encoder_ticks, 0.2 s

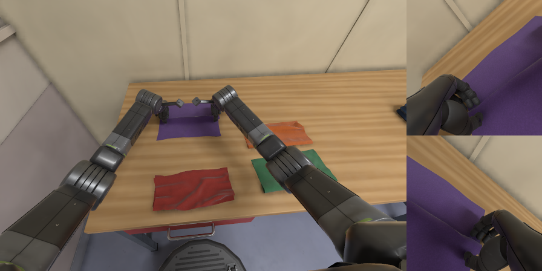R joints 52 8 -38 58 14 -64 32, 664 -123 814, 1 0 -100, 100 -5 1, 31, tips 15 27 123, 20 73 125, 4 75 124, -12 73 122, -27 75 110. L joints 53 6 -37 55 16 -62 25, 670 108 814, 2 0 -100, -100 5 -2, 15, tips 15 -34 123, 21 -63 124, 4 -66 124, -12 -65 122, -28 -67 109. Torso joints 303. Base. Head -6 49. Camera 86 -8 1389, 63 -7 -77, -10 -99 0
2640,2141,1618,2707,2208,1315,2413,31,15,27,123,20,73,125,4,75,124,-12,73,122,-27,75,110,2653,2121,1624,2670,2236,1346,2338,15,15,-34,123,21,-63,124,4,-66,124,-12,-65,122,-28,-67,109,303,0,0,2048,1983,2601

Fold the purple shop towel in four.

2640,2139,1617,2699,2210,1317,2411,51,14,12,124,21,79,125,4,79,125,-12,80,121,-27,82,110,2653,2119,1623,2662,2237,1349,2336,29,15,-24,125,21,-68,125,4,-68,125,-12,-69,122,-28,-70,109,302,0,0,2048,1983,2601
